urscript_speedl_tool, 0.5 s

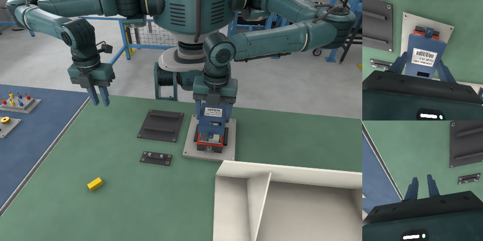R -258 435 558, 0 100 -1, 98 0 -17, 24. L 77 459 504, 0 100 1, 98 0 -19, 72. Base. Camera 1400, -2 68 73, 100 3 0

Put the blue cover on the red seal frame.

speedl(in_tool([0.000, 0.000, 0.000, 0.00, 0.00, 0.00]), a=5) # right
rq_move(200) # right
speedl(in_tool([0.000, 0.000, 0.045, 0.00, 0.00, 0.02]), a=5) # left
rq_move(111) # left
set_base([0.000, 0.000, 0.000])
